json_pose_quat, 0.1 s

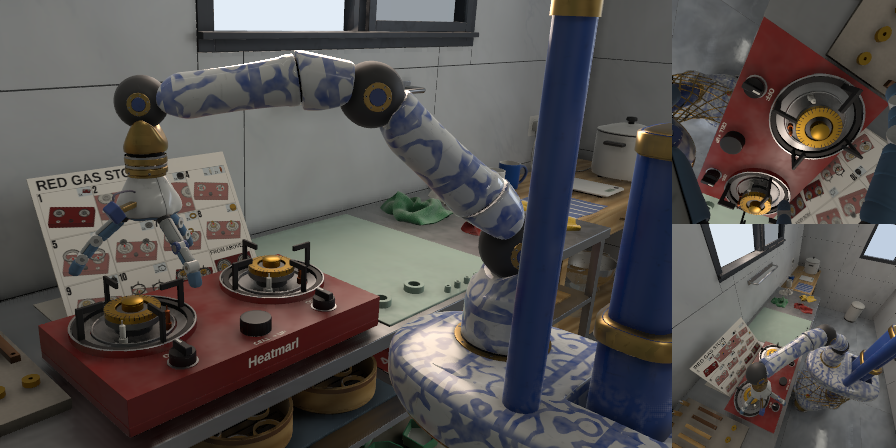R 399 451 191, -5 1 -100, 100 0 -5, 142, tips 0 -109 127, 94 55 129, -95 55 129. Base. Camera -425 924 576, 66 -69 -31, -71 -70 4
{"arm": {"position": [0.399, 0.451, 0.191], "rotation": [0.019, -0.708, -0.706, 0.014], "gripper": 0.142, "thumb": [0.000, -0.109, 0.127], "index": [0.094, 0.055, 0.129], "middle": [-0.095, 0.055, 0.129]}, "base": [0.000, 0.000, 0.000]}

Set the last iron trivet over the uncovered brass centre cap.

{"arm": {"position": [0.375, 0.451, 0.219], "rotation": [0.011, -0.708, -0.706, 0.006], "thumb": [0.000, -0.108, 0.128], "index": [0.096, 0.055, 0.128]}}
